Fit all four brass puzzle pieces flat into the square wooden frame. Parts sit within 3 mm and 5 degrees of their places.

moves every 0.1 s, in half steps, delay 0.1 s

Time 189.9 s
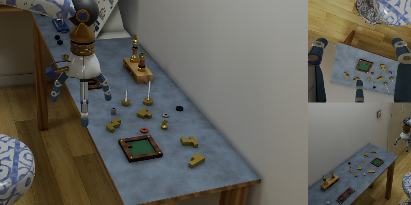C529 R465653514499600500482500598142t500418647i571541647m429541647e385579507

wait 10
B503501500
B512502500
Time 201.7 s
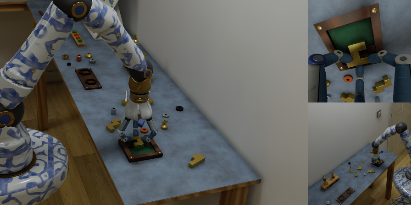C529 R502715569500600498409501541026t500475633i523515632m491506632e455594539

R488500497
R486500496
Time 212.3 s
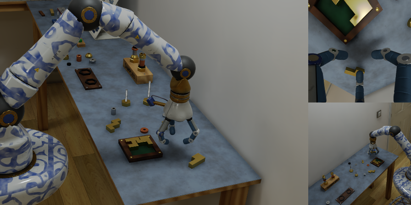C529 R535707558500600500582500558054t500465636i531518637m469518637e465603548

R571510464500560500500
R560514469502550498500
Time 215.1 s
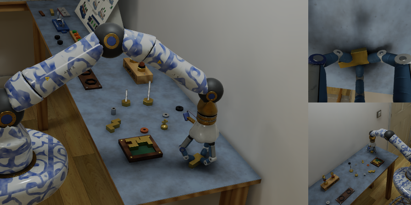C529 R553718549500600500600500507026t500475633i523514632m490506632e479621548

Rt500508496i491494495m507495494
hold
R500496500
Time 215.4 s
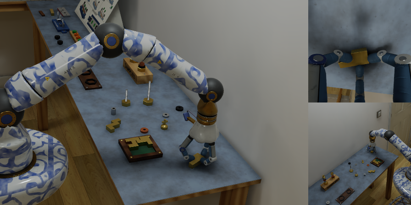C529 R553718549500600500600500507026t500475633i522514632m490506632e479621548

R500486500
R494472501500502500500
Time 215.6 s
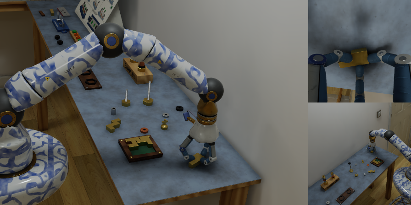C529 R553718549500600500600500507026t500475633i522514632m490506632e479621548

R471460503500510500500t500509495i489493494m509494493
R443456507500518500500
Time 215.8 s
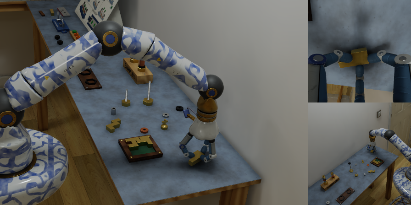C529 R552714549500600500600500506026t500475633i522514632m490506632e478619548

R414468512500526500500t500510494i488493493m510494492
R398484514500530502500t500511494i487492492m511493491
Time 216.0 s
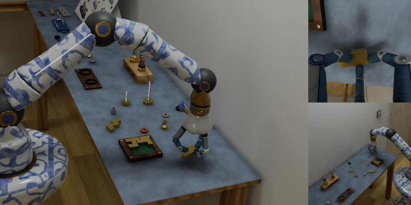C529 R545710550500600500600500498026t500475633i522514632m490506632e473613549

R392494513500532502500
R394498513500532502500
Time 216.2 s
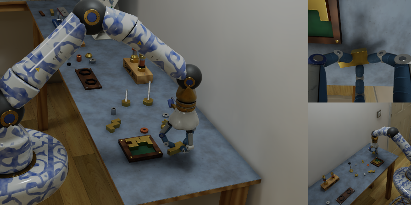C529 R534709551500600500599500487026t500475633i522514632m490506632e466606550

R406502513500530502500t500511493
R424504511500524502500
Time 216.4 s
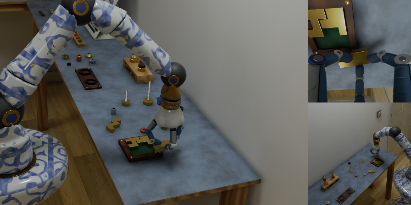C529 R526709552501600500598499478026t500475633i522514632m490506632e458600551

R449504506500516502500e469484510
R469504504500510502500
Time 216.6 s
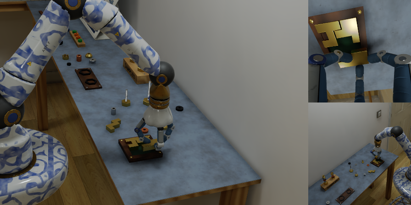C529 R517710554501600500595499469026t500475633i522514632m490506632e453597551

R486504502
hold
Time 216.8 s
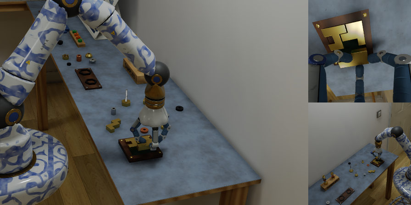C529 R513710554500600500594500465026t500475633i522514632m490506632e450596553

R500498500
hold
hold
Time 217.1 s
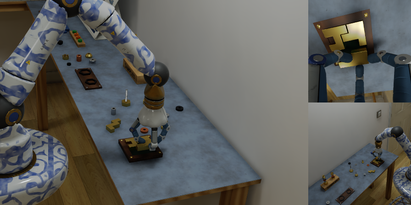C529 R513710554500600500594500465026t500475633i522514632m490506632e450596553

R500500500498498498500
R500502500
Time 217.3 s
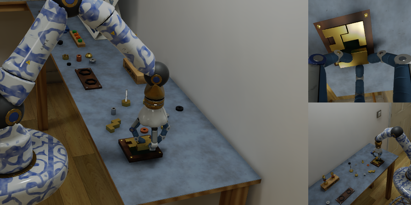C529 R513710554500600500594500465026t500475633i522514632m490506632e450596553

R500506500498498498500
R500508500
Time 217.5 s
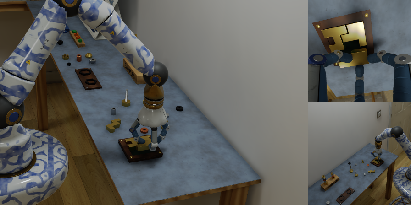C529 R513711554501600499594499466026t500475633i522514632m490506632e450596553

R498510502
R498508504
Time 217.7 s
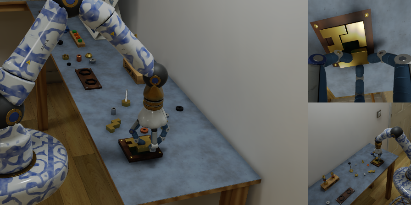C529 R513712554501600499594498466026t500475633i522514632m490506632e450596554

R498508502
R500508502
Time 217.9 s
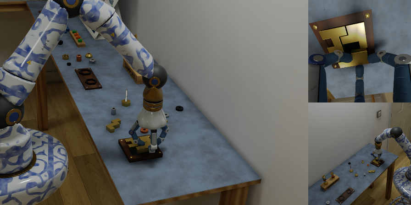C529 R513713555501600498594498466026t500475633i522514632m490506632e451597554

R502508498
R506508499m510493492
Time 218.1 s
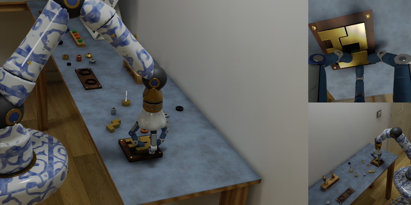C529 R513714555501600499594498466026t500475633i522514632m490506632e451597554

R506506499
hold
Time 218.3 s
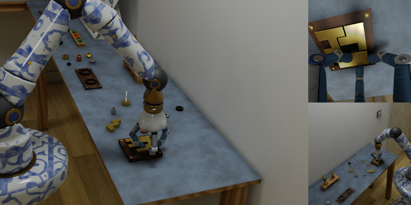C529 R514715555501600499594498466026t500475633i522514632m490506632e452598555

R502498498
hold
Rm510494492
Rt500506497i494496497m505497497
Rt500499500i500500501m500500501
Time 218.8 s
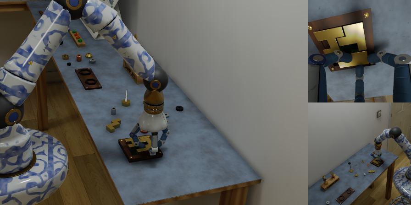C529 R514715555501600499594499466026t500475633i522514632m490506632e452598555

R502494498i501501500m499501500
R500490498t500498500i502501500m498501500
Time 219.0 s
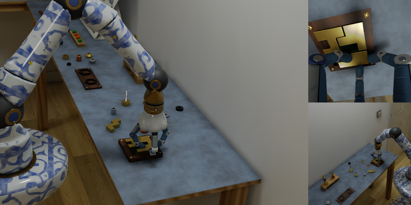C529 R514715555501600499594498466026t500474633i522514633m490506633e452598555

R498482500t500498500i503502500m497502500
R498472502t500497500i504502500m496502500
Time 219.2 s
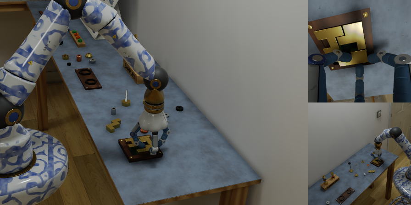C529 R514714554501600499594498466028t500473634i522514633m489506633e452598554

R483464522t500495499i506503502m490506500
R462464550t500498499i504501500m487507500
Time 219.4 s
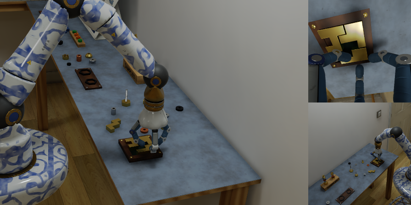C529 R514713554501600499594498466031t500472633i524515633m488507633e451596554

R440474575500498502500i501499500
R427486590t500502500i498498499
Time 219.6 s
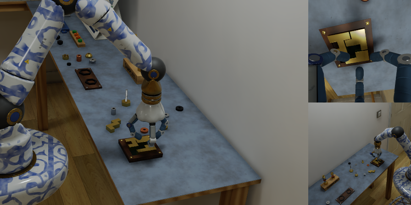C529 R511708559502600499594498466041t500469633i528517634m481511633e446594554

R421496599502498502500
R419502599502498502500
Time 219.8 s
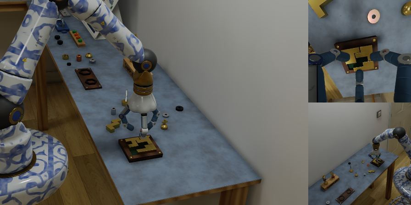C529 R503706569501600499594498467044t500470633i527516633m475514633e440592555

R429508588502498502500
R440514575502498502500
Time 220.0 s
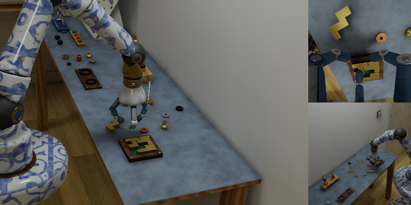C529 R495706579501600499595499467043t500471633i526515633m475514633e435592558

R457518555
R474520533502498500500
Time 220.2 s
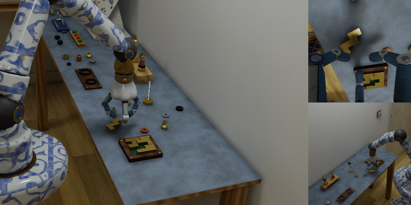C529 R488708587500600499595499468043t500471633i526515633m475514633e433592560

R488514515
R495506505
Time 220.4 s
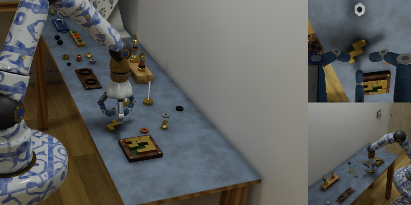C529 R485710591500600499595500469043t500471633i526515633m475514633e432593562

hold
hold
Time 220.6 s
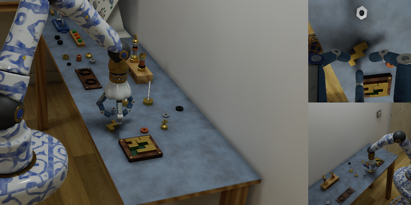C529 R485711592500600500595500469043t500471633i526515633m475514633e432593563

R502502498t500501500m501500500
R502514498500502500500t500506500i496497500m505498500
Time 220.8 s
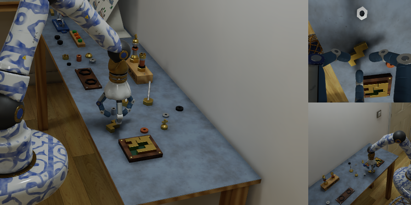C529 R485711592500600500595500469043t500471633i526515633m475514633e432593562

R500528500500504500500
R498530500i496497500m505497500
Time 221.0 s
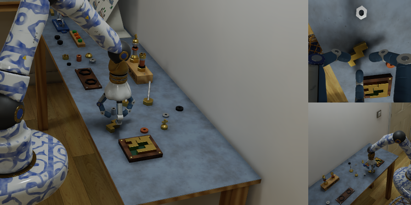C529 R485712592500600500595500468040t500473633i525514633m476514633e432594563

R500526500t500503500i495498500m504497500
R500516500i495498500m504497500
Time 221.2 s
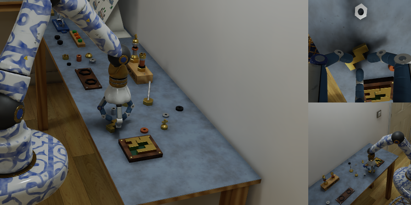C529 R485715592500600500594500467033t500476633i522512633m479512633e433595565

R500508500t500503500i495498500m505497500
Rt500503500i496497500m505497500
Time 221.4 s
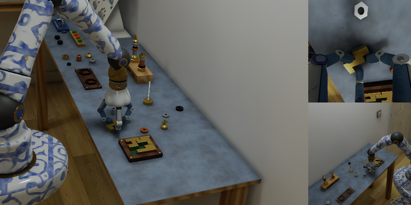C529 R485717592500600500594500467028t500478633i519511633m481511633e434596566

Rt500504500i496497500m505497500
Rt500504500i496497500m505497500
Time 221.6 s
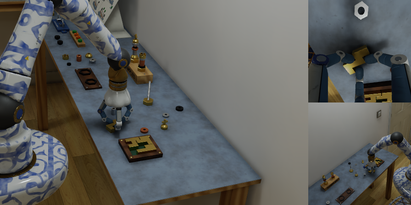C529 R485718592500600500594500467024t500479633i517510633m483509633e434596566

Rt500499500i495497500m505497500
Rt500498499i500500499m505497499
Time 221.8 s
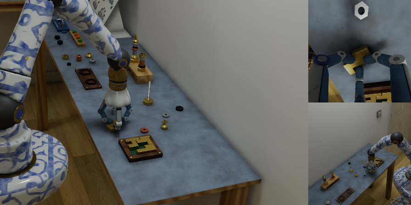C529 R485717592500600500595500467018t500481633i515509633m487507633e434596566

Rt500504497i495497496m505497496
Rt500510495i491495493m508495492
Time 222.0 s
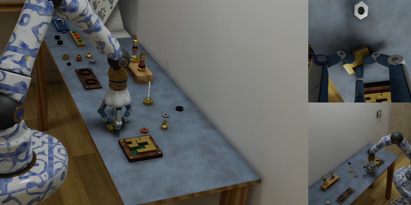C529 R485717592500600500595500467017t500479633i514508633m488507634e434596566

Rt500513493i487493491m512493489
Rm512492489
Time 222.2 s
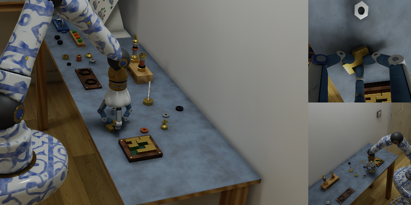C529 R485717592500600500595500467017t500480633i514508632m489507633e434596566

Ri488491491m512491489
R500498500
R500486500m511490489e490496499
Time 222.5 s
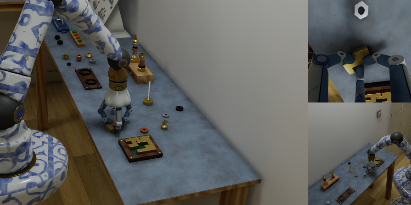C529 R485717592500600500595500467017t500481633i514509632m489508633e434596566

R502470496e485490490
R513450477500504500500
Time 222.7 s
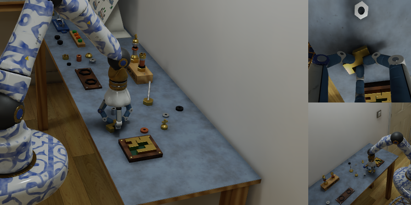C529 R485717592500600500595500467017t500480634i514508632m489508633e434596566

R528440455500510500500
R545454427500516502500
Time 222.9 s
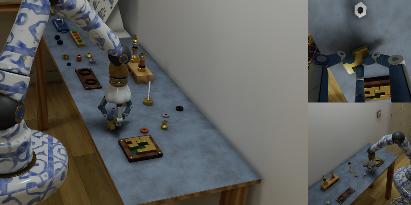C529 R486712591500600500594500466016t500480634i514508632m490507632e432594563

R560476407500520502500
R565494399500522500500
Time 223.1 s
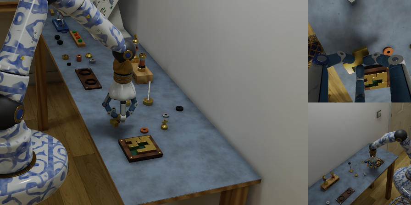C529 R489707586500600500593500463016t500480634i514508632m490507632e433591558

R562500403500520500500i489491492m510490491
R553508414498518500500
